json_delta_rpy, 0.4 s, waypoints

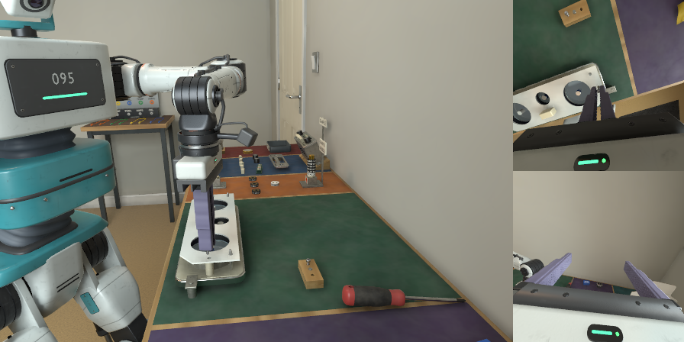R 428 -273 496, 91 41 -7, 42 -90 11, 128. L 439 -8 90, 0 0 -100, 26 -96 0, 8. Base. Camera 737 -504 395, -35 89 -29, 93 36 -3

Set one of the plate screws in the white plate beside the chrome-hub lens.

{"right": {"position": {"x": 0.0, "y": 0.1, "z": 0.0}}, "left": {"position": {"x": 1.2, "y": -0.6, "z": -7.3}, "grip": 0.00}, "base": {"forward": -0.1, "left": -0.1, "turn_left": 0.0}}
